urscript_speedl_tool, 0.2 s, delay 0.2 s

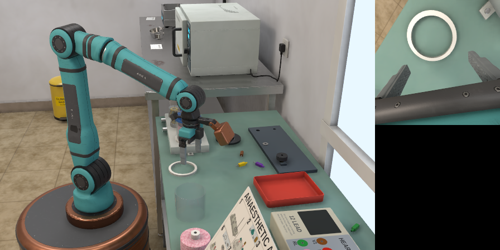R 5 776 1449, -1 100 1, 46 0 89, 110. Base. Camera 849, 0 41 91, 100 1 0

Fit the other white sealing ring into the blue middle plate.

speedl(in_tool([0.000, -0.004, 0.018, -0.02, -0.01, -0.04]), a=5)
rq_move(0)
set_base([0.000, 0.000, 0.00])
